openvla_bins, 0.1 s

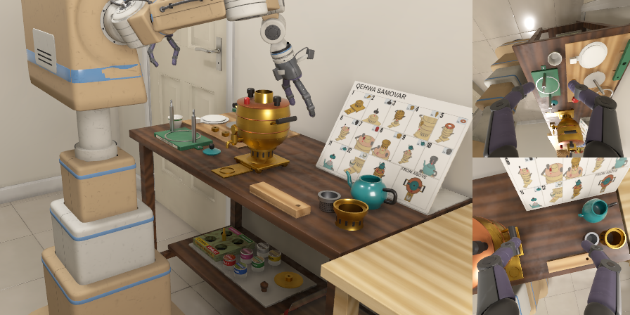R 181 -143 1476, 36 81 46, 35 34 -87, 102, tips 0 -60 146, 0 59 147. L -275 -368 2051, 12 98 13, 88 -16 45, 56, tips 0 37 146, 0 -36 147. Base. Camera 1392, 1 -94 -34

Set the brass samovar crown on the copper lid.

136 141 117 127 134 129 206 128 128 128 128 128 128 128 128 128 128 128 128 114 128 128 128 128 128 128 128 128 128
